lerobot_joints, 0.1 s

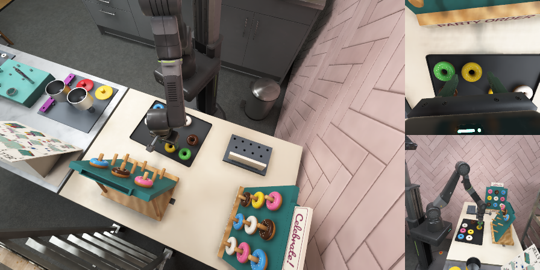R joints -40 42 102 0 36 24, 430 221 59, 0 0 -100, 27 -96 0, 69. Torso joints 531. Base. Camera 597 552 888, -32 -26 -91, -60 80 -1
{"j1.pos": -39.5, "j2.pos": 42.1, "j3.pos": 101.6, "j4.pos": 0.0, "j5.pos": 35.9, "j6.pos": 23.9, "grip.pos": 63, "t1.pos": 530.7, "forward.pos": 0.0, "left.pos": 0.0, "turn_left.pos": 0.0}

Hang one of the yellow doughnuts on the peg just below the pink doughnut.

{"j1.pos": -40.0, "j2.pos": 44.2, "j3.pos": 102.0, "j4.pos": 0.1, "j5.pos": 33.3, "j6.pos": 24.4, "grip.pos": 63, "t1.pos": 530.6, "forward.pos": 0.1, "left.pos": 0.0, "turn_left.pos": 0.0}
